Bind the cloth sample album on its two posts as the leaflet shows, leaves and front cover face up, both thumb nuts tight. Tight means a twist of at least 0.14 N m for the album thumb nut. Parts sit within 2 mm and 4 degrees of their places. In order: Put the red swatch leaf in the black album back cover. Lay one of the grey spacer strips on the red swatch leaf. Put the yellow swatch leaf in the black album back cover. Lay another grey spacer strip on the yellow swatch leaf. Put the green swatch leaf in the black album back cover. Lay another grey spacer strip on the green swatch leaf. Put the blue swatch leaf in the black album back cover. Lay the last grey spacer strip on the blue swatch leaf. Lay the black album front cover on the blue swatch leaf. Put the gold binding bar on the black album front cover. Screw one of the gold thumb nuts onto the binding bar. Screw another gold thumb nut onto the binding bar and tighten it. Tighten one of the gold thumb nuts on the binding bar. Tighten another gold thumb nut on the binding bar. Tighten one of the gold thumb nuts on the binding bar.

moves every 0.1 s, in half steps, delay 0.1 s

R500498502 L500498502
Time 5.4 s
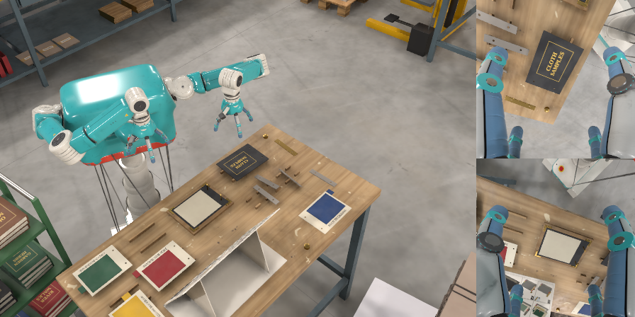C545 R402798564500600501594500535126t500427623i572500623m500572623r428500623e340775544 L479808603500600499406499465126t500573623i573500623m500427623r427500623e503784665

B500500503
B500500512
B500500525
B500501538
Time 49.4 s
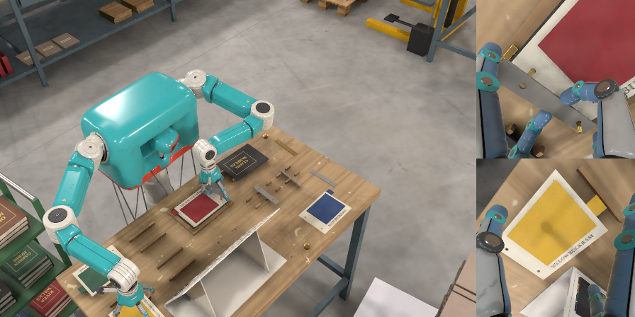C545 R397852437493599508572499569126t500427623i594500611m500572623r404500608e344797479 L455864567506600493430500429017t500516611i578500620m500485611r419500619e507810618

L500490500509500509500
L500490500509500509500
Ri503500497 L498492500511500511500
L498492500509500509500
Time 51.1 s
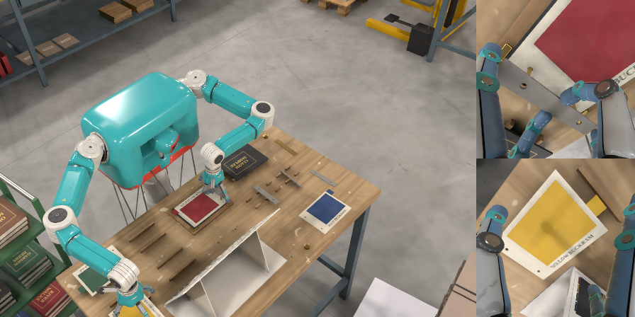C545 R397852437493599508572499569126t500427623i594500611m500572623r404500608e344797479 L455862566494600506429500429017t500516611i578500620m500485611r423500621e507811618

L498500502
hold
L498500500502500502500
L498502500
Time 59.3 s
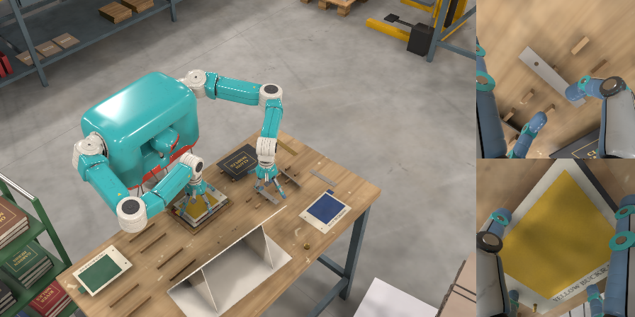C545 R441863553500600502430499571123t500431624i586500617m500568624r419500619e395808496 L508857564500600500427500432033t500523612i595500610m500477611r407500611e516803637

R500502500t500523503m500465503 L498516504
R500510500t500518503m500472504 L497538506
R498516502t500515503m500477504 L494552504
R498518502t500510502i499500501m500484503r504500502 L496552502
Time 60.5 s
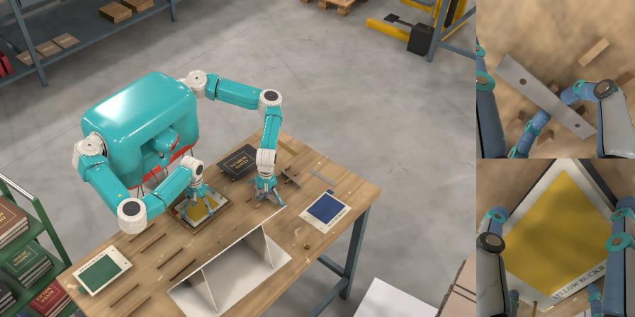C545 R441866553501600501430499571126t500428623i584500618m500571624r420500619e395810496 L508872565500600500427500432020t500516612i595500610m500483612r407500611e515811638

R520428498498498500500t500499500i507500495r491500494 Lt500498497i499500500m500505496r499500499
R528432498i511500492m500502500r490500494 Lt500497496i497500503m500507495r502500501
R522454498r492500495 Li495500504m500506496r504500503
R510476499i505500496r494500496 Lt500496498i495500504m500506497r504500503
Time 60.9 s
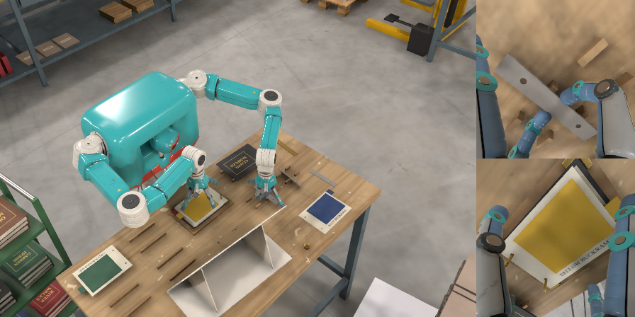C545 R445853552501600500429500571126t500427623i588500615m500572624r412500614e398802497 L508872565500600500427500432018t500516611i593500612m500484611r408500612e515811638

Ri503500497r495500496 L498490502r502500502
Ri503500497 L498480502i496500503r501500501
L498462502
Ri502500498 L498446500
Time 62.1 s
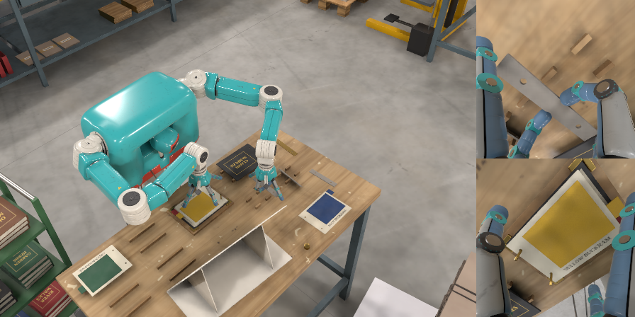C545 R446850552500600500429500571126t500427623i592500612m500573624r404500609e398800498 L508861565500600500427500432018t500516611i586500617m500484611r414500617e516805638

R466498475i503500497 L458492505
R440498455i503500497 L424488506498498498500
R416498437 L397482511
R402498426498500500500 L379480512500496500500
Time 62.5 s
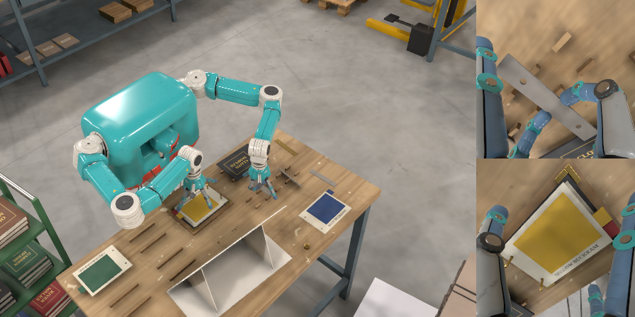C545 R439850546501600500429500571126t500427623i593500612m500573624r404500609e391801492 L499860566500600500427500431017t500516611i586500617m500484611r414500617e516805637

R395500422 L373480513500496500500
R395500420 L373482513
R395498420500502502500 L379484514500498498500
R395498420 L403492512
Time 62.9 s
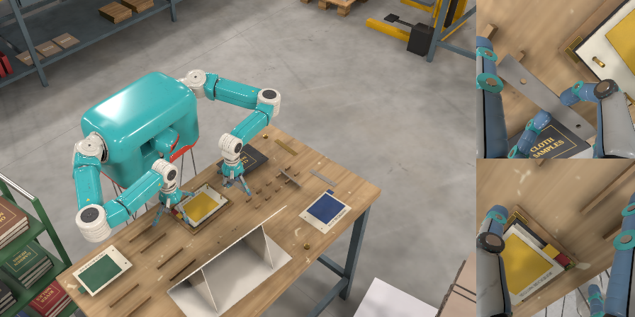C545 R418851530501600500429501571126t500427623i593500611m500573624r404500609e364800481 L473856569501600499429500430017t500516611i586500617m500485611r414500617e513805630

R397498422 L430504508500498500500
R397498422498500502500 L462508505
R395498420 L484508503
R395498420 L496504500
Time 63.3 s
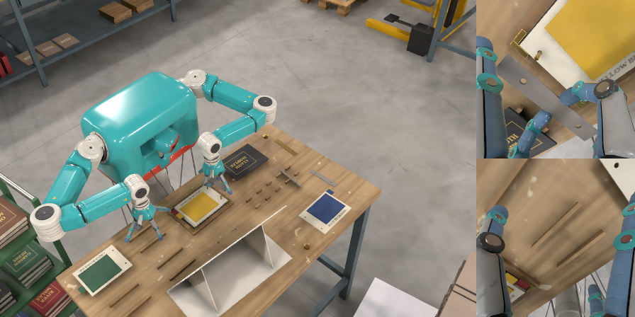C545 R395851513500600500430500571126t500427623i593500611m500573624r404500609e331794481 L457856570501600499430500429017t500516611i586500617m500485611r414500617e509806621

R395498422
R395496422500500502500
R397496422
R408498429
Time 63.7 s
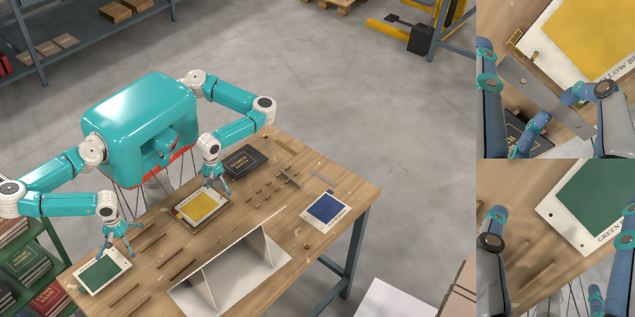C545 R373851496500600500430500571126t500427623i593500611m500573624r404500609e303779496 L456857570501600499430500429017t500516611i586500617m500485611r414500617e509807621

R421498440e462462555
R447496460
R472496480
R489498493
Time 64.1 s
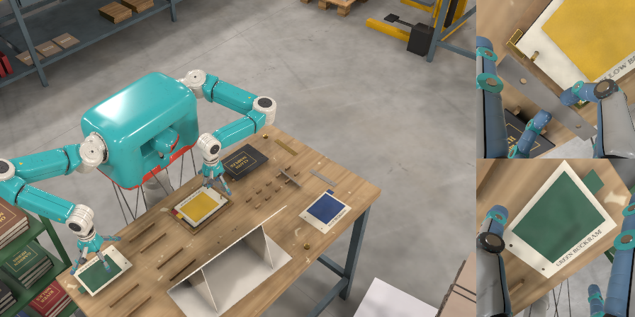C545 R357851484500600500430500572126t500427623i593500611m500573624r404500609e294770508 L456857570501600499430500429017t500516611i586500617m500485611r414500617e509807621

hold
hold
L495504490
L492512481
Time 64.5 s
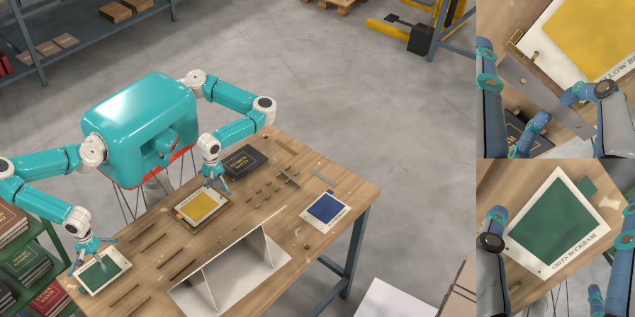C545 R355851483500600500430500572126t500427623i594500611m500573624r404500609e294770508 L456857570501600499430500429017t500516611i586500617m500485611r414500617e509807621

Ri503500497 L493516483
L497516490
L498512498
L498506500
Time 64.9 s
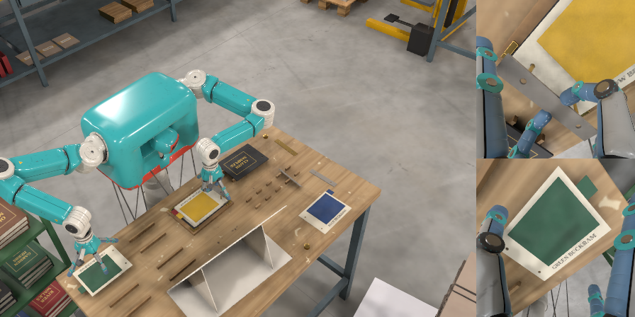C545 R355851483500600500430500572126t500427623i594500611m500573624r404500609e294770508 L455861567501600499430500429017t500516611i586500617m500485611r414500617e507809618

L500504500
L500506500
L500510502
L498512502
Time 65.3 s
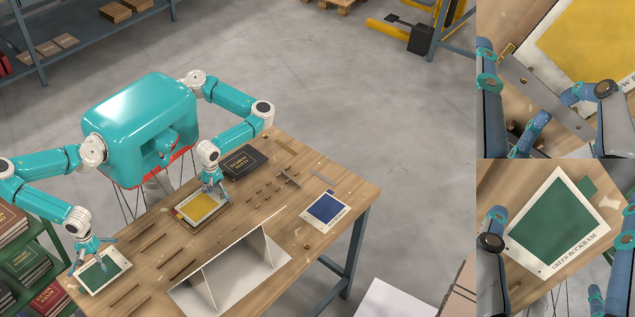C545 R355851483500600500430500572126t500427623i593500611m500573624r404500609e294770508 L455863567501600499430500429017t500516611i586500617m500485611r414500617e507810619

L500508500
L500504500
hold
hold
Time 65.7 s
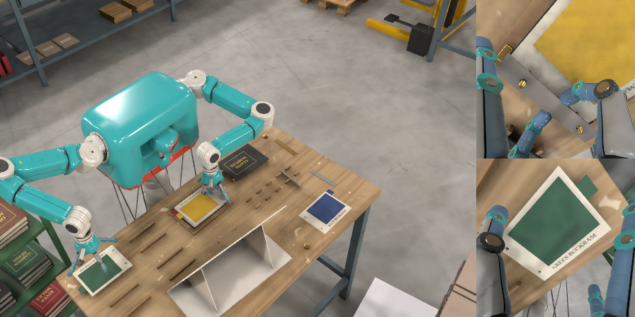C545 R355851483500600500430500572126t500427623i593500611m500573624r404500609e294770508 L455865567501600499430500429017t500516611i586500617m500485611r414500617e507811619

hold
R502516500
R504540498500502500500
R504558498
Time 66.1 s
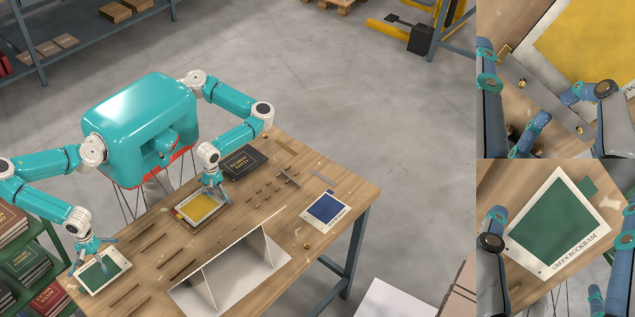C545 R356853483500600500430500571126t500427623i593500611m500573624r404500609e294770508 L455865567501600499430500429017t500516611i586500617m500485611r414500617e507811619

R502562500
R500540500
hold
R498498502
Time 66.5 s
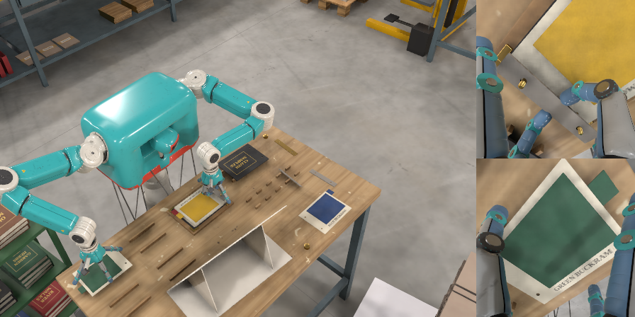C545 R356865482500600500431500572126t500427623i593500611m500573624r404500609e297775502 L455865567501600499430500429017t500516611i586500617m500485611r414500617e507811619

R500496502
R500498500 Lt500495497m500508495
R500504500 L500502502t500491494i501500499m500514490r499500499
R498510502 L500508502m500514491
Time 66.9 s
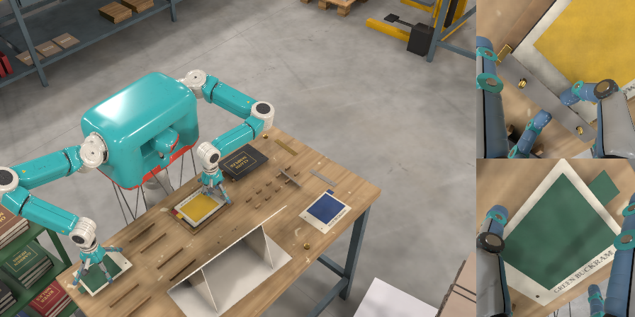C545 R356865482500600500431500572126t500427623i593500611m500573624r404500609e297775502 L455865567501600499430500429017t500516611i586500617m500485611r414500617e507811619

R498516502 L498510500t500497498i501500500m500504498r499500500
R500518502t500504500m500496500 L498510500t500501500i501500499m500498501r499500499
R500514500t500505500m500495500 Lt500503500m500497501
R498506500 Lt500504500m500496500
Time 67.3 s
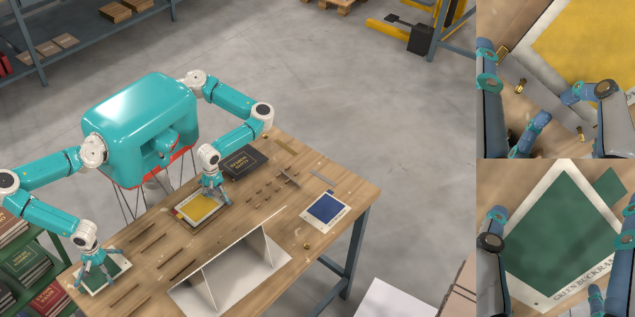C545 R356869482500600500431500572126t500428623i593500611m500572624r404500609e297777501 L455868567501600499430500429018t500516611i585500617m500485610r415500617e507813619

Rt500504502i502500498m500493503 Lt500505500i500500501m500495500r500500501
Rt500515504i500500499m500476506r503500502 L500492500t500508500i505500497m500493500r495500497
Rt500527505i498500502m500460505r505500504 L500478500t500508500i507500494r493500495
R500494500t500529504i496500503m500457503r505500504 L498460500t500504500i505500496r496500496
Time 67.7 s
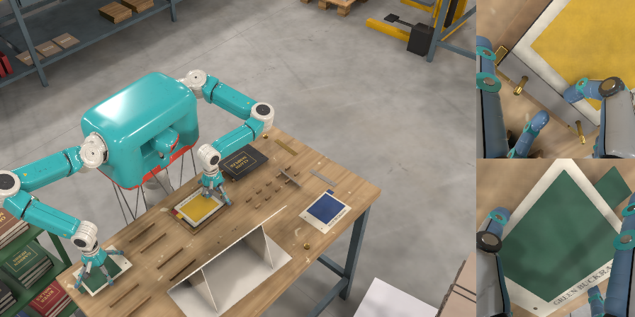C545 R356870482500600500431500572126t500430624i593500612m500570624r405500609e298777501 L455868567501600499430500429029t500522611i587500616m500479611r413500616e507813619

R500484500t500530503i496500503m500457502r505500504 L498442500502500502500t500500501r496500497
R500468500i496500503r505500504 L500434500t500498500r495500495
R498448502i495500503r506500504 L500450502i503500497
R498438502r506500504 L498474502
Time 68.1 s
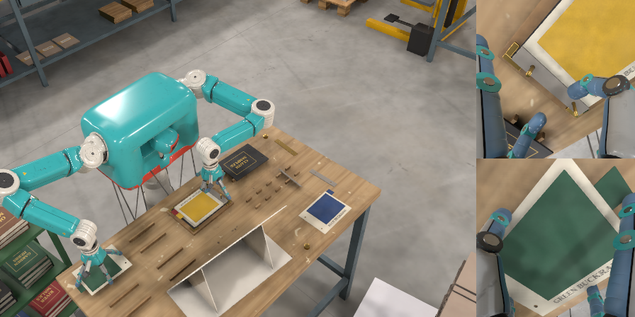C545 R356867482500600500431500572124t500431624i588500615m500569624r411500614e297776502 L455857567500600499430500429036t500525611i590500614m500476611r406500611e507807618

R498454502r506500504 Li504500497r498500498
Ri496500503r506500503 Lr498500498
Ri494500503r506500503 Lr498500498
Ri495500503r505500503 Li503500497
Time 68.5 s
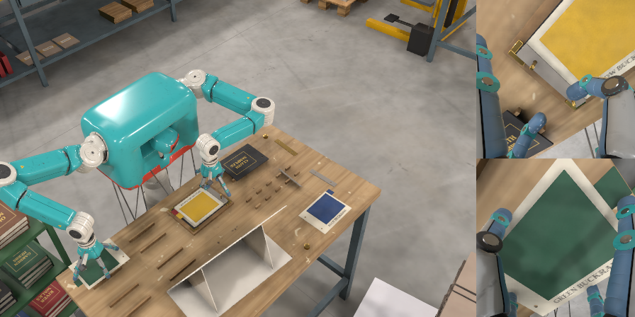C545 R356858482500600500431500572124t500431624i585500617m500569624r416500618e295772505 L455854567500600499430500429035t500525611i591500613m500476611r408500612e507805618

R502496502i498500501r506500503 L500496504i504500497r496500496
R515496513i496500502 L511498515500498500500t500498499i502500498m500504499r496500497
R530494528 L529498532500496500500t500500501i504500497m500500501r495500496
R556490550t500525501m500461499r505500502 L553500556500492500500t500498499m500503499r496500497
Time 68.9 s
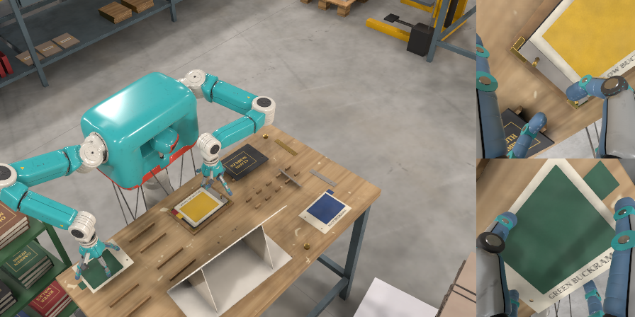C545 R358859484500600500431500572085t500449627i582500619m500547628r421500620e296773504 L457855569500600500430500428033t500524610i593500612m500477610r407500612e508805619

R580488568t500511497i497500502m500483494 L571500576500490500500t500500501m500499501
R593488579500500498500t500479497i516500488m500511494r481500488 L582500590500488500500r499500499
R597488582t500480497i517500488m500513493r480500487e580564429 L586500593500488500500
R599488584t500491497e608562429 L586500595502488500500
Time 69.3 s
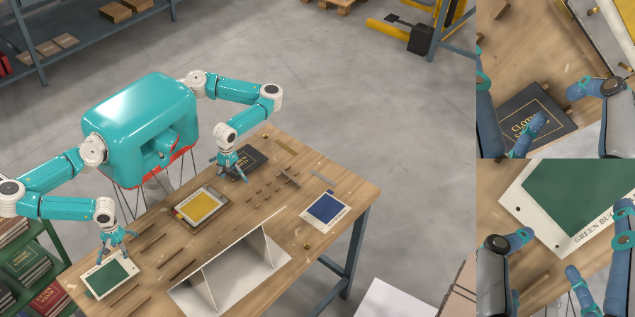C545 R375857498500600500430500572064t500452626i586500616m500529622r414500617e304781494 L473855585500600499436499423033t500523611i596500609m500477611r404500609e517805639

R599488584t500505498m500504495e629564435 L586500595502488502500
R599488584500500498500t500508499m500498495e644562450 L588502595500488502500
R599486586t500506500m500496495e652550465 L588500595500488500500
R599488586t500505500m500495495e663536486 L586500595500488500500
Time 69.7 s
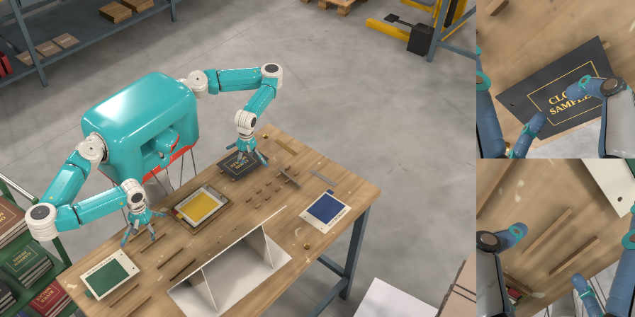C545 R397855516501600500430501572070t500452623i596500609m500535616r407500612e330795481 L493856605500600499443499418033t500524612i596500609m500477611r404500609e519801670

R599488586t500505500m500495497 L586500593500486500500
R597486586t500505498m500496498 L588500593500486500500
R597486586502500498500t500505497m500496499 L588500595500488500500
R597488586t500505495m500495499 L588498595500488500500
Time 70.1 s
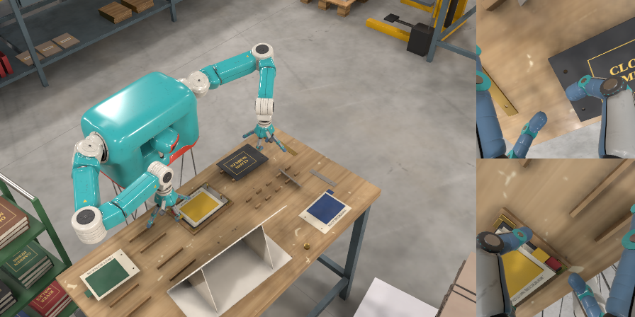C545 R419853534500600499430501572058t500458622i596500609m500529612r408500612e365801481 L512857625499600500451499413033t500524612i596500609m500477611r404500609e511792695

R593490583t500504496m500494500 L588498593500488500500
R580498572t500506494m500495500 L588500593500488500500
R563506555t500506494m500495500 L588500593500486498500
R537514533t500506494m500495500 L586500593500486498500
